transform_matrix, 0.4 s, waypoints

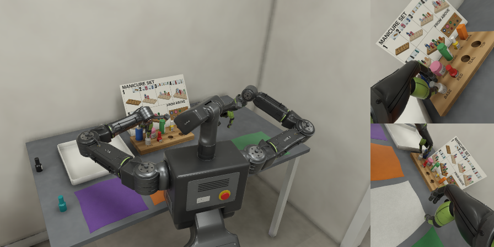R 400 -263 180, -2 0 -100, 71 71 -1, 38, tips 15 20 124, 24 73 125, 6 73 125, -10 41 65, -21 39 59. L 539 105 95, 10 0 -100, -98 19 -10, 10, tips 14 -33 125, 24 -55 125, 6 -60 125, -10 -43 56, -22 -42 51. Base. Camera -775 376 967, 81 -29 -51, -31 -95 5
right matrix: -0.708 0.706 -0.018 0.400 0.706 0.708 -0.001 -0.263 0.012 -0.014 -1.000 0.180; gripper: 0.038; thumb: 0.015 0.020 0.124; index: 0.024 0.073 0.125; middle: 0.006 0.073 0.125; ring: -0.010 0.041 0.065; little: -0.021 0.039 0.059
left matrix: -0.186 -0.978 0.099 0.539 -0.982 0.188 0.004 0.105 -0.023 -0.097 -0.995 0.095; gripper: 0.010; thumb: 0.014 -0.033 0.125; index: 0.024 -0.055 0.125; middle: 0.006 -0.060 0.125; ring: -0.010 -0.043 0.056; little: -0.022 -0.042 0.051
base: 0.000 0.000 0.000

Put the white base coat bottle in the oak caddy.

right matrix: -0.708 0.706 -0.018 0.400 0.706 0.708 -0.003 -0.263 0.011 -0.014 -1.000 0.180; thumb: 0.015 0.019 0.124
left matrix: -0.186 -0.978 0.099 0.539 -0.982 0.187 0.004 0.105 -0.022 -0.097 -0.995 0.087; gripper: 0.000; thumb: 0.015 -0.047 0.120; index: 0.022 -0.049 0.122; middle: 0.006 -0.051 0.121; little: -0.022 -0.041 0.051
